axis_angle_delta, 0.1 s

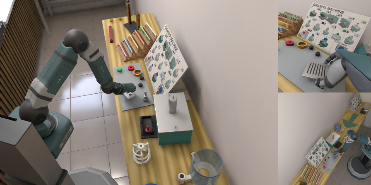R 538 -212 854, 34 22 -91, 57 -82 1, 36, tips 15 13 124, 15 84 125, 6 44 64. Base. Camera -386 -654 1954, 63 25 -74, 31 -95 -6

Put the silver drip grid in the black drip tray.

position: -0.3 -0.2 1.1; rotation: -0.06 -0.70 -0.71 0.7; gripper: 2.1; thumb: 0.0 0.9 -0.1; index: 0.1 -0.9 -0.1; middle: 0.0 0.1 -0.2
base: 0.0 0.0 0.0
